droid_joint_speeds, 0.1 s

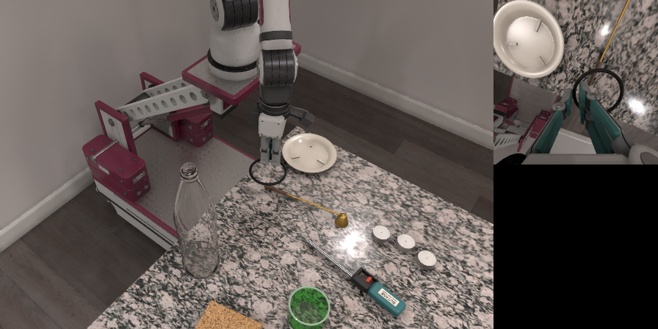R joints 30 23 -12 119 7 38 108, 582 -278 987, 0 -1 -100, 42 -91 1, 11. Torso joints 441. Camera 986 -895 1752, -41 54 -74, 79 61 0

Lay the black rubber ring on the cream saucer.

[-0.46, -0.16, 0.01, 0.33, -0.02, -0.18, 0.46, 1.00, 0.000]
